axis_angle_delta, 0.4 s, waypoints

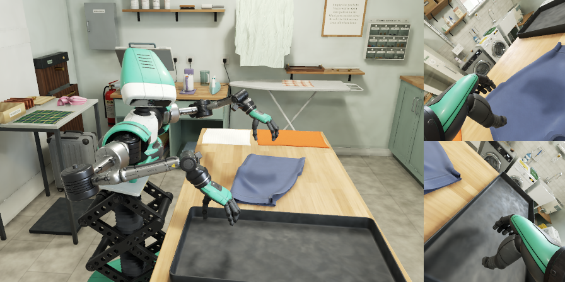R 427 -453 238, -5 0 -100, 100 -1 -5, 71, tips 15 4 124, 21 90 125, 4 90 126, -12 90 122, -28 90 109. L 604 108 300, 17 -7 -98, -89 42 -18, 71, tips 15 -4 125, 21 -90 125, 4 -89 125, -12 -90 122, -28 -92 108. Base. Camera 478 -1419 879, -7 93 -37, 100 8 0

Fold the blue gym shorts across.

right position: -2.8 -1.2 -4.6; rotation: -0.01 1.00 0.00 4.6; thumb: 0.0 0.0 0.0; middle: 0.0 0.0 0.0; ring: 0.0 0.0 0.0; little: 0.0 0.2 0.0
left position: 0.0 0.0 0.0; gripper: 7.1; thumb: 0.0 0.0 0.0; index: 0.0 0.0 0.0; middle: 0.0 0.0 0.0; little: 0.0 0.0 0.0
base: 0.0 0.0 0.0
